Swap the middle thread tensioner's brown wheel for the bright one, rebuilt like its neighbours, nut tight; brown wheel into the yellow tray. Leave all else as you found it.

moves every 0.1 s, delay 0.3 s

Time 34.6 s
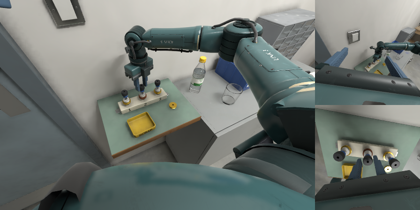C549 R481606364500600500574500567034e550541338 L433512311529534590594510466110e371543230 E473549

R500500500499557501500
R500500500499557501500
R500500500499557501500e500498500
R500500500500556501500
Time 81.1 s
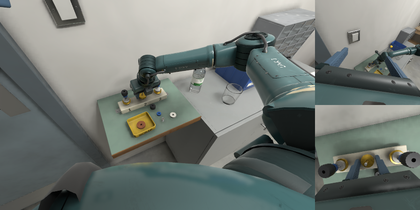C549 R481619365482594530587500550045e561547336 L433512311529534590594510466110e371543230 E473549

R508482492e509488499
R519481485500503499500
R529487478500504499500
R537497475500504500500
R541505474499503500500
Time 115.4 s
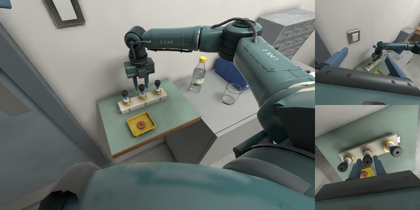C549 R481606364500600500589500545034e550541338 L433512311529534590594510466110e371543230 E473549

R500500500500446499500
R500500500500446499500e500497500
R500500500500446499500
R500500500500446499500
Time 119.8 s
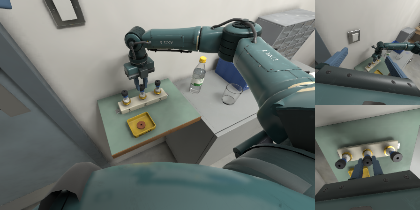C549 R481607365500600500590500544025e550541338 L433512311529534590594510466110e371543230 E473549

R500500499499518501500
R500500499499520501500
R500500499500532501500
R500500499500546501500
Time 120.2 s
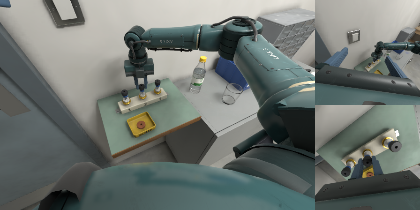C549 R481606365501600500599499512025e550540338 L433512311529534590594510466110e371543230 E473549

R500500499500553501500
R500500499500554502500
R500500499500554502500
R500500499500554502500
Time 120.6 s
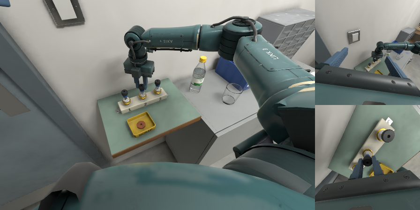C549 R481606365501600500594499465025e549540338 L433512311529534590594510466110e371543230 E473549

R500500499500554502500e502498500
R499500499500550502500
R499500499500532501500
hold
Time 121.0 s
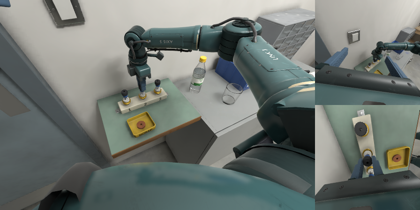C549 R481606364501600500540499408025e549541338 L433512311529534590594510466110e371543230 E473549

R500500500500502500500
hold
R500500500500500500510
R499500499500500500509
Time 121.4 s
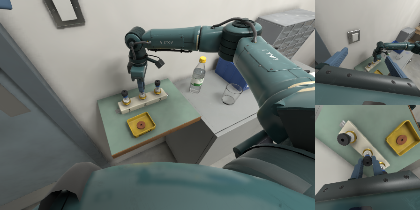C549 R481607364500600500493500400025e550541338 L433512311529534590594510466110e371543230 E473549

hold
R500500500
R501500501500496500500
R501500501500477500500
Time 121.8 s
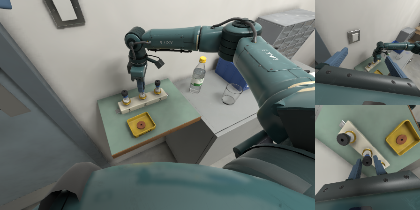C549 R481607364500600500493500400034e550541338 L433512311529534590594510466110e371543230 E473549

R500500500500458500500
R500500500501448499500
R500500500501446499500
R500500500500446499500
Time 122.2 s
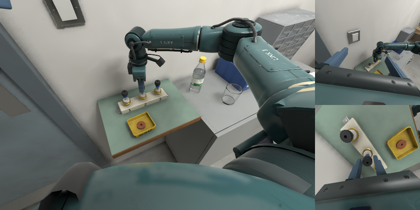C549 R481607364500600499515499401034e550541338 L433512311529534590594510466110e371543230 E473549

R500500500500446499500
R500500500500446499500
R500500500501446499500
R500500500501446500500
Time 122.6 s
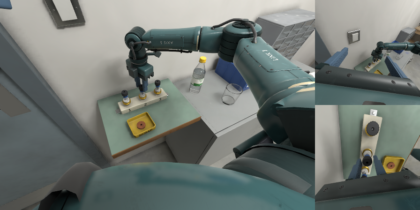C549 R481607364500600500581499441034e550541338 L433512311529534590594510466110e371543230 E473549

R500500500500446500500e501498500
R500500500500446499500
R499500500501446499500
R500501500500446499500
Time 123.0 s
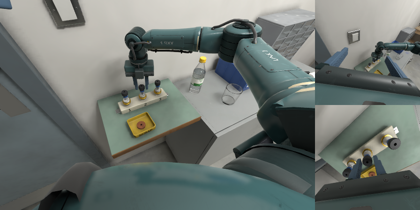C549 R481607364500600500599500517034e550542338 L433512311529534590594510466110e371543230 E473549

R500500500500446499500
R500500500500446499500
R500500500501446499500
R500500500501446499500
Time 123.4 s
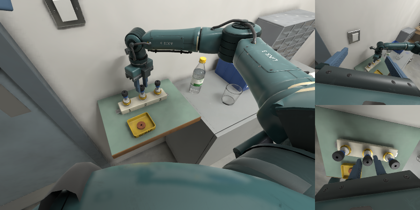C549 R481608364500600500557500582034e550542338 L433513311529534590594510466110e371544230 E473549

R500500500500446499500
R500500500500446499500
R500500500500446499500
R500500500500446499500
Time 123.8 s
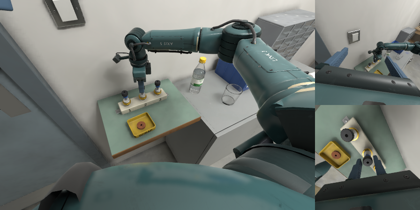C549 R481608364500600500481500598034e550542338 L433513311529534590594510466110e371544230 E473549

R500500500500446499500
R500500500500446499500
R500500500500446499500
R500500500500446499500
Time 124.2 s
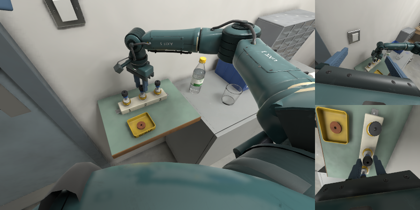C549 R481608364501600500416500555034e550542338 L433513311529534590594510466110e371544230 E473549

R500500500500446500500e499496501
R500500500500446500500
R500499500501449499500
R500499500500468499500
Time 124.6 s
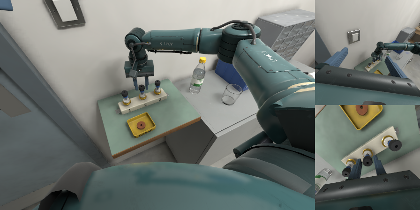C549 R481608364500600500402500478034e550542338 L433513311529534590594510466110e371543230 E473549

R500500500500488500500
R500500500500498500500
R500500500
R500500500500500500486
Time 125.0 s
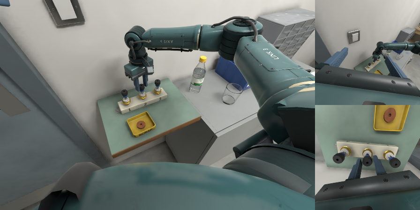C549 R481606364500600500430500428034e550540338 L433511311529534590594510466110e371543230 E473549

hold
hold
hold
R500500500500504500500
R500500500500523500491
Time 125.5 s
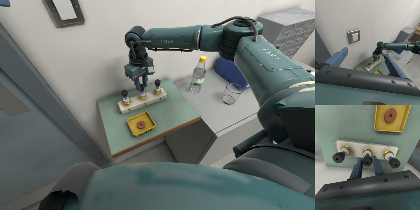C549 R481606364500600500431500428027e550540338 L433512311529534590594510466110e371543230 E473549

R500500500500543500500
R500500500500552501500
R500500500500554501500
R500500500500554501500
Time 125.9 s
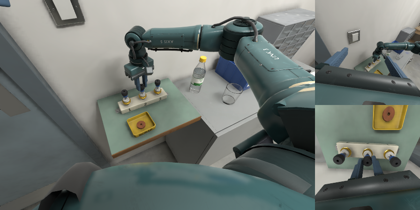C549 R481606364500600500422500438026e550540338 L433512311529534590594510466110e371543230 E473549

R500500500500554502500
R500500500500554502500e502497500
R500500500500554502500
R500500500500554502500
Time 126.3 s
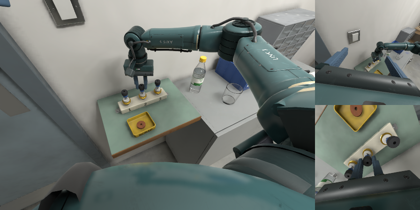C549 R481606364501600500401501511026e549541338 L433512311529534590594510466110e371543230 E473549

R501500500500554502500
R501500500500554502500
R501501500500554501500
R501501500500554501500
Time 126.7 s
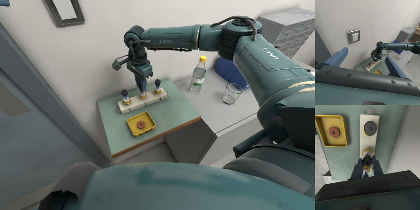C549 R481606364501600500438501579026e549540338 L433511311529534590594510466110e371543230 E473549

R501501500500554501500
R501501499500555501500
R501501499500555501500e501498500
R501501499499554501500
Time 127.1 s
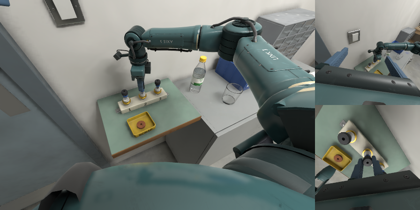C549 R481606365500600500513500599026e550541338 L433511311529534590594510466110e371543230 E473549

R501501499499554501500
R501501499499554501500
R500501499499554501500
R500501499499554501500
